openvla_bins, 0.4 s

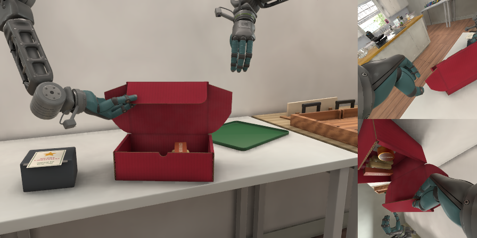R -128 -53 894, 94 -34 10, 6 43 90, 0, tips 15 38 125, 21 51 126, 4 52 125, -13 52 122. L 163 -153 931, -10 97 21, 10 -20 97, 30, tips 15 -25 124, 21 -69 126, 4 -69 125, -12 -70 122. Base. Camera 1145, -1 -97 -22

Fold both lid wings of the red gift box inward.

128 114 122 52 127 133 59 127 108 130 129 145 129 128 140 128 128 140 129 128 128 128 128 128 128 78 128 128 128 128 128 128 128 128 128 128 128 128 128 128 128
